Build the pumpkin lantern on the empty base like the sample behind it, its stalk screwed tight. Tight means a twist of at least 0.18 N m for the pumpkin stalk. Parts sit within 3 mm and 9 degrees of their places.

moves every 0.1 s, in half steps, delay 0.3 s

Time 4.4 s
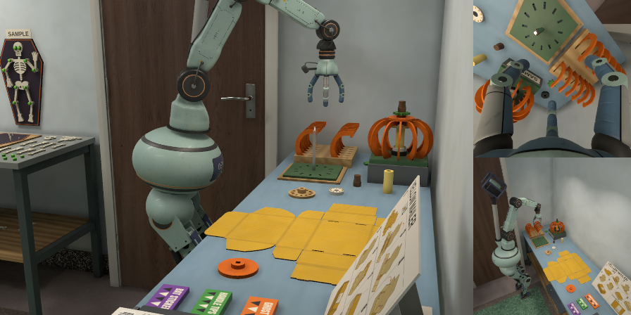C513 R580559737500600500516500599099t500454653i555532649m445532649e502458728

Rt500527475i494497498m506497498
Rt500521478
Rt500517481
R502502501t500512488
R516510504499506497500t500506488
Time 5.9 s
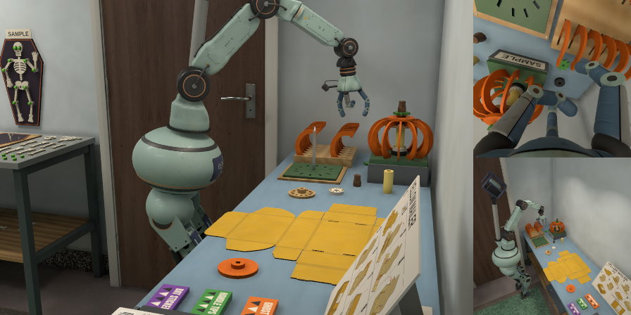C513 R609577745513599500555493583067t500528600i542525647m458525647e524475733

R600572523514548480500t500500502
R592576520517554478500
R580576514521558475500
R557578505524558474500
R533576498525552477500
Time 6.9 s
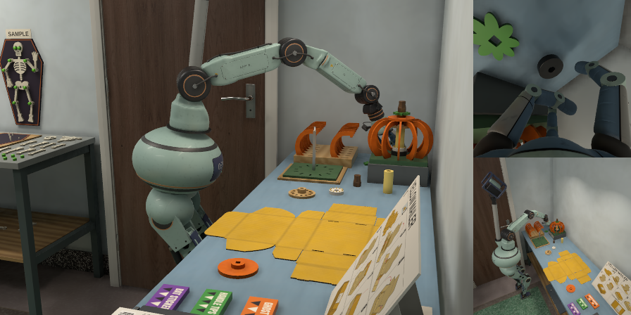C513 R651615753545589500589455504067t500528602i542525647m458525647e548516740

R500500500
hold
hold
R498516499503500499500
R497530498
R497538498
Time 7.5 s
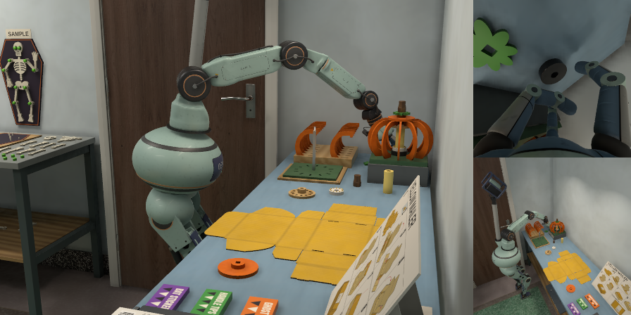C513 R651618753547588500588453501067t500528602i542525647m458525647e548518740

R500532500
R500522500
hold
hold
Ri491494500m508495500
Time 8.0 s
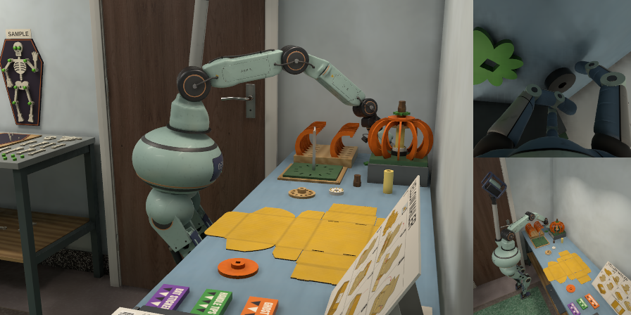C513 R650626753547588501588453500067t500528602i542525647m458525647e549522740

Ri488493502m512493502
Ri488493502m512493502
Ri488493501m512493501
Ri486492499m514492499
Ri484492498m516492498
Ri485494498
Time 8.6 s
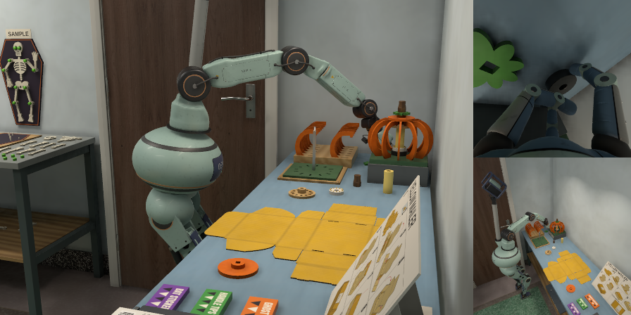C513 R650626753547588501588453500055t500528602i534519649m465520648e550522740

Rm515495497
Ri485496497
hold
hold
R498498499
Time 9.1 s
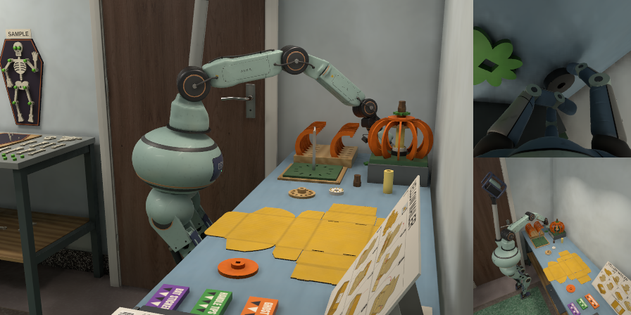C513 R651625753548588501588452500052t500528602i533516650m466517650e549522740

R498486499
R500470500
R499454502499498502500
R495428509498486503500
R491404516499472506500
R478398515497458510500
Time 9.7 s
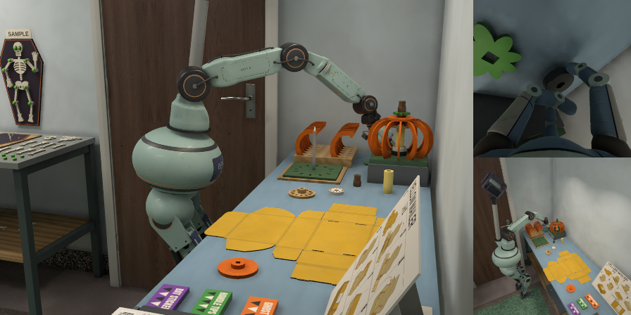C513 R650621753547588501588453500051t500528602i533516650m466515650e549519739

R463404509497448510500
R438414495499450509500
R418424478500456507500
R405436464500462504500
R399446458501466503500
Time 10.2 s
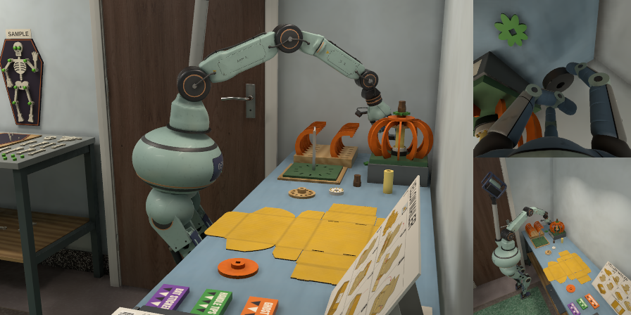C513 R644597756539591513585459531051t500528602i533515650m466515650e543502737

R398454453502468504500
R397460450502468504500
R395466449503468502500
R395470447502468501500
R394478444503468499500
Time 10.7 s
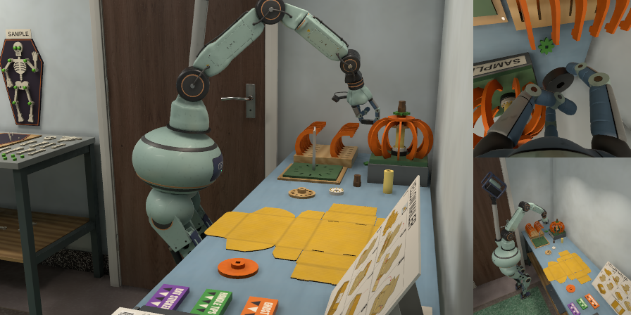C513 R618581746531592526571460557051t500528602i533515650m466515650e527478728

R393484441504466500500
R394488439504466500500
R395492438505466499500
R402498442505470496500
R413504450504474498500
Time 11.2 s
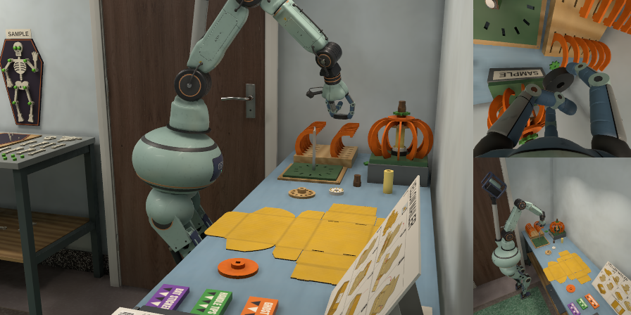C513 R589574731523590537551457575051t500528602i533515650m467515650e510463720

R439514465503480499500
R466522478502488501500
R487518490
hold
hold
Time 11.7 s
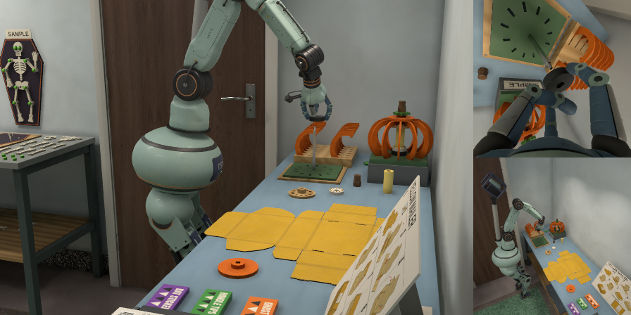C513 R568575719517588545531452582051t500528602i533515650m467514650e500458714

hold
hold
hold
hold
R499510502
R498520503
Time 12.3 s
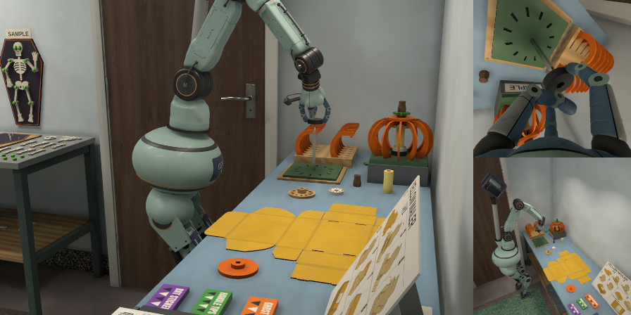C513 R567576718515588545530452583051t500528602i533515650m466514650e501459713

R499524502
R499524502498500499500
R500524500
R500526500
R500534500503500499500
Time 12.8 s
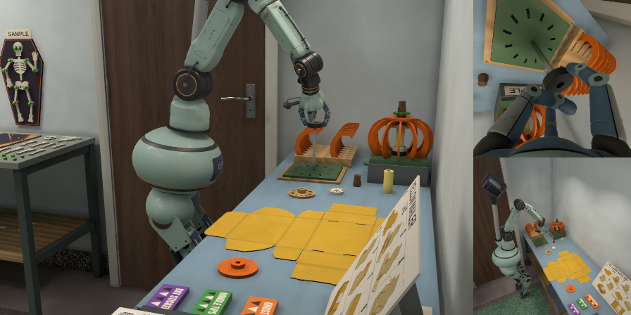C513 R567580719515588545530452583051t500528602i533515650m466514650e503460713

R500542500505500499500
R499550497511500497500
R499556497514500496500
R499558497512500495500
R500558500509500496500
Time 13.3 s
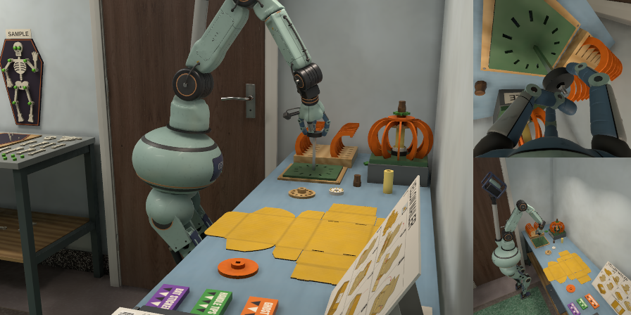C513 R567590719516587547530450582051t500528602i533515650m466514650e509464710

R500558500
R498558499501500498500
R500558500
R500558500
R500552500
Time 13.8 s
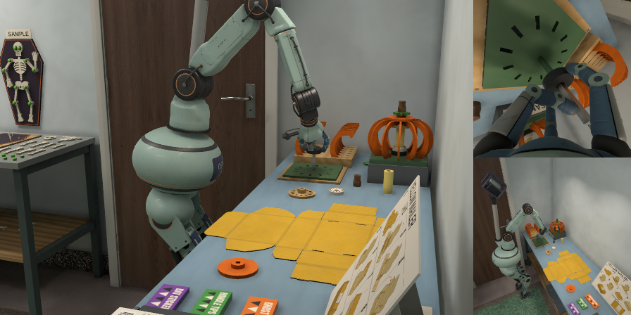C513 R567606719518582554528443577051t500528602i533515650m466514650e520475703

R498544499
R498534499
R501522498
R500512500
hold
